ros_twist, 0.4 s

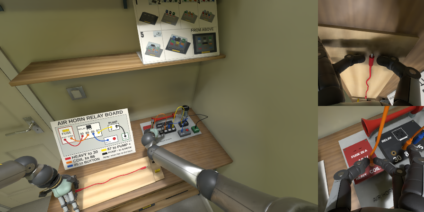R 731 -76 64, 76 -18 -62, -25 -97 -2, 4, tips 0 -11 144, 23 78 145, 0 11 146, -23 82 144. L 443 366 11, 0 -22 -98, 98 17 -4, 21, tips 0 20 129, 23 -98 133, 0 -18 131, -23 -102 129. Base. Camera 139 -13 792, 75 -14 -64, -18 -98 0

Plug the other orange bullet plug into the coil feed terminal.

right_twist: {linear: {x: -0.002, y: 0.000, z: 0.005}, angular: {x: 0.00, y: 0.00, z: 0.00}}
right_gripper: {position: 0.000}
right_thumb: {thumb_x: 0.000, thumb_y: 0.000, thumb_z: 0.000}
right_index: {index_x: 0.000, index_y: 0.000, index_z: 0.000}
right_middle: {middle_x: 0.000, middle_y: 0.000, middle_z: 0.000}
right_ring: {ring_x: 0.000, ring_y: 0.000, ring_z: 0.000}
left_twist: {linear: {x: 0.000, y: 0.000, z: 0.000}, angular: {x: 0.00, y: 0.00, z: 0.00}}
left_gripper: {position: 0.025}
left_thumb: {thumb_x: 0.000, thumb_y: 0.000, thumb_z: 0.000}
left_index: {index_x: 0.000, index_y: 0.000, index_z: 0.000}
left_middle: {middle_x: 0.000, middle_y: 0.000, middle_z: 0.000}
left_ring: {ring_x: 0.000, ring_y: 0.000, ring_z: 0.000}
cmd_vel: {linear: {x: 0.000, y: 0.000}, angular: {z: 0.000}}
